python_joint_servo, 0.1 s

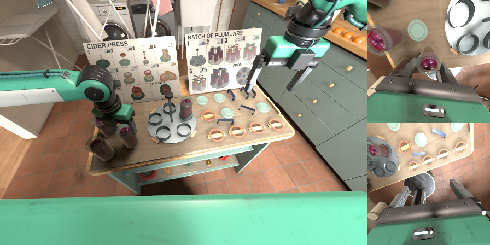R joints 124 57 -97 122 -63 98 -114, 434 -251 296, 0 0 -100, 0 -100 0, 110. L joints 101 55 -101 132 93 -84 67, 419 214 114, 0 0 -100, -17 -99 0, 65. Torso joints 557. Camera 129 -1 540, 60 -1 -80, -2 -100 0
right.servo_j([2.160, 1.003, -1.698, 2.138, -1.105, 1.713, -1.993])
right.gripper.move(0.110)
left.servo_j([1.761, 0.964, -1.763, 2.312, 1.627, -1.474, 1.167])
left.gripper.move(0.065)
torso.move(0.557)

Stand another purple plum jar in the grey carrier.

right.servo_j([2.159, 1.004, -1.699, 2.139, -1.106, 1.712, -1.993])
left.servo_j([1.799, 0.907, -1.730, 2.288, 1.689, -1.497, 1.201])
left.gripper.move(0.040)
